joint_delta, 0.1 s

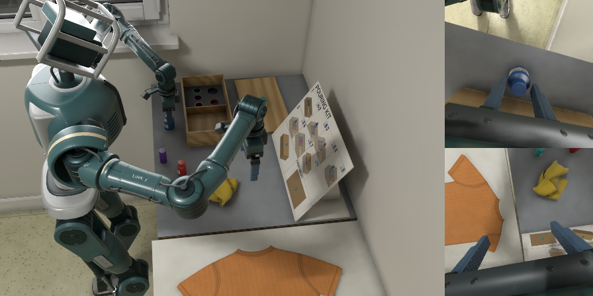R joints 96 41 -81 90 -85 103 -131, 501 -209 319, 0 0 -100, 0 100 0, 110. L joints 70 74 -103 122 67 -67 50, 322 315 59, 0 0 -100, 5 100 0, 44. Torso joints 456. Base. Camera 206 -1177 1421, 15 68 -72, 98 -20 1

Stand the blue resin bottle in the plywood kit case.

L500500500500500500500460
